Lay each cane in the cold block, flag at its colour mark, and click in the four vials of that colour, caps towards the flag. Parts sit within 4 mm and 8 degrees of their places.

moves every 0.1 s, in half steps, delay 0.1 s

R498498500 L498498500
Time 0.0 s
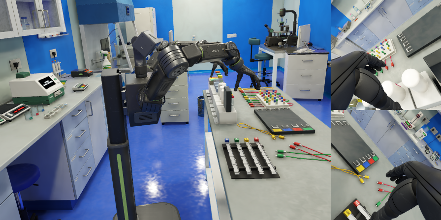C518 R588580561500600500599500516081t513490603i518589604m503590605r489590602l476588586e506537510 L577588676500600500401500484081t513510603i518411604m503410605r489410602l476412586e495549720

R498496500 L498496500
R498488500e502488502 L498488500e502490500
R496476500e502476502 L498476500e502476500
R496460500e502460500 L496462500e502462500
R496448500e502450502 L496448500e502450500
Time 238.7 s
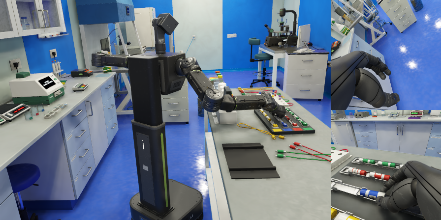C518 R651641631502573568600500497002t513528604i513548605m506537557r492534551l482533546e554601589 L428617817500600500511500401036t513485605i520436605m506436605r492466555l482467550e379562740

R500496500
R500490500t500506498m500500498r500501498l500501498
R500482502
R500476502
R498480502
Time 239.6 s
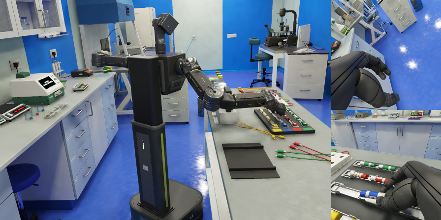C518 R651637631502573568600500497002t513528604i513548605m506538554r491535548l482534544e554599588 L428617817500600500511500401036t513485605i520436605m506436605r492466555l482467550e379562740

hold
R500470506494498498500
R502446516486496494500
R504438538474492490500
R508450562462488488500e532444492
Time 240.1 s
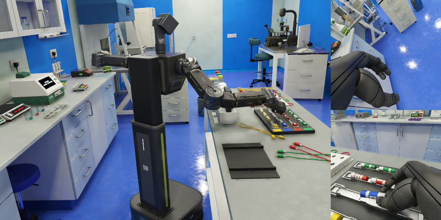C518 R651633632502576565600499498002t513528604i513548605m506538554r491535548l482534544e555595586 L428617817500600500511500401036t513485605i520436605m506436605r492466555l482467550e379562740

R510468580456484486500
R512480592454484484500
R514490594452484484500
R514492596452484484500
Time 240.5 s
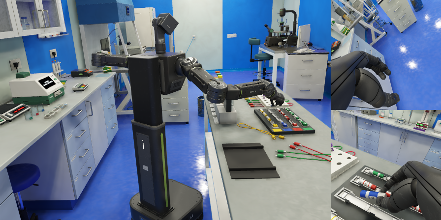C518 R653628643504588547599492507002t513528604i513548605m506538554r491535548l482534544e563587587 L428617817500600500511500401036t513485605i520436605m506436605r492466555l482467550e379561740

R512494596452484484500
R512494596452484482500e580472540
R512496596452484482500
R512496596452484482500
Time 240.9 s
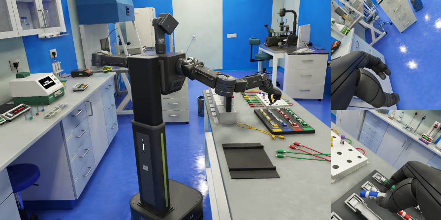C518 R655628657509597523597487518002t513528604i513548605m506538554r491535548l482534544e575582592 L428617817500600500511500401036t513485605i520436605m506436605r492466555l482467550e379561740

R512496596452484482500
R512496596452484484500
R512496596452484484500
R510498594452484484500
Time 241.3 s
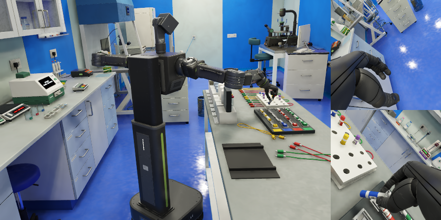C518 R657628670516599499594485530002t513528604i513548605m506538554r491535548l482534544e589575603 L428617817500600500511500401036t513485605i520436605m506436605r492466555l482467550e379561740

R510498594452484482500
R510498594452484484500
R510498596452484484500
R510500596452484484500
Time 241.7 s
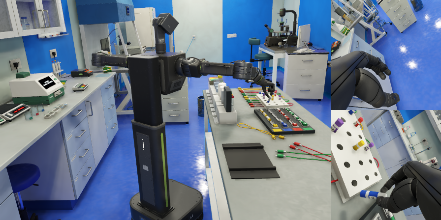C518 R659627684526594476590486542002t513528604i513548605m506538554r491535548l482534544e601568619 L428617818499600500511500401036t513485605i520436605m506436605r492466555l482467550e379561740

R508502596452484484500
R508506592454484484500
R506520576462486486500
R504532558470490490500
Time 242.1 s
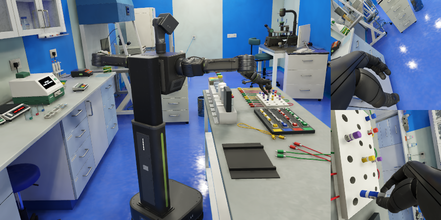C518 R661627696534584458586490551002t513528604i513548605m506538554r491535548l482534544e607565634 L428617818499600500511500401036t513485605i520436605m506436605r492466555l482467550e379561740

R502530534482494494500
R500520516
R500510504498498498500
hold
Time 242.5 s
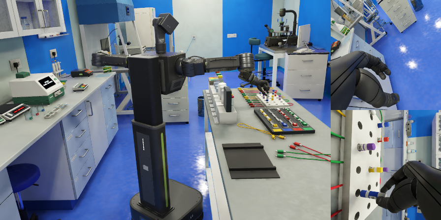C518 R662631704540576449583494555002t513528604i513548605m506538554r491535548l482534544e609566646 L428617818500600500511500401036t513485605i520436605m506436605r492466555l482467550e379561740

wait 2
R498498498
hold
R498498498498500500500
R498502496496500498500
